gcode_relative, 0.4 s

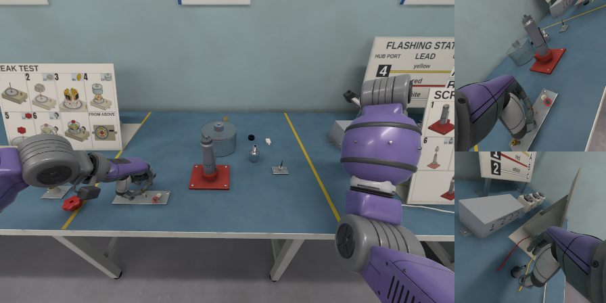R 575 -414 86, 0 0 -100, 17 -99 0, 54, tips 15 13 124, 24 81 125, 6 81 125, -10 40 66. L 499 231 25, 0 0 -100, -86 51 0, 0, tips 17 -35 106, 19 -53 109, 6 -44 69, -10 -40 61. Base. Head 0 40. Camera 202 0 419, 77 0 -64, 0 -100 0

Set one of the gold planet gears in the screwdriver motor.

T1 G91 G1 X0.0 Y0.0 Z0.0 A0.0 B0.0 C0.0 S54.2
T2 G91 G1 X10.8 Y-28.4 Z60.5 A-0.1 B0.4 C-4.5 S0.0
